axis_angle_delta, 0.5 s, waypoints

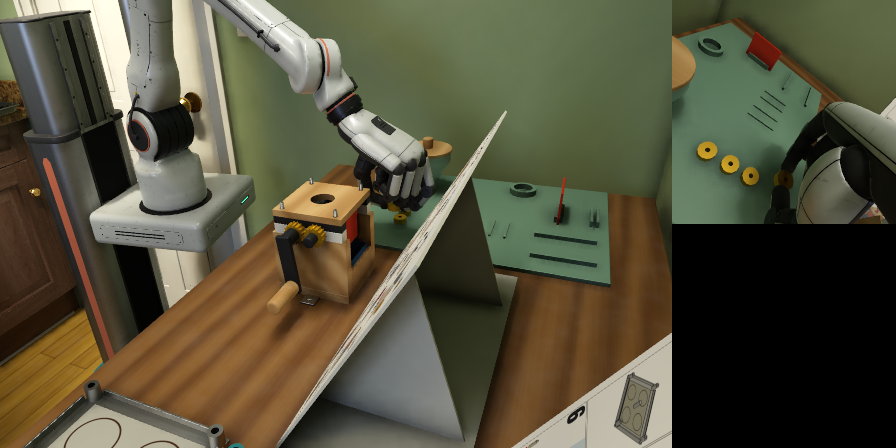R 618 -144 49, -1 0 -100, 99 -15 -1, 8, tips 25 44 154, 25 85 157, 9 64 89, -14 61 80, -31 60 73. Base. Camera 763 -973 463, -26 85 -46, 96 27 -6

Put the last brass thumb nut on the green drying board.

position: -0.1 -0.1 -4.3; rotation: -0.13 -0.94 -0.31 0.4; gripper: 0.0; thumb: 0.0 0.6 -0.2; index: 0.1 -0.6 -0.2; middle: 0.0 0.0 0.1; ring: 0.0 0.0 -0.1; little: 0.0 -0.1 0.1
base: 0.0 0.0 0.0
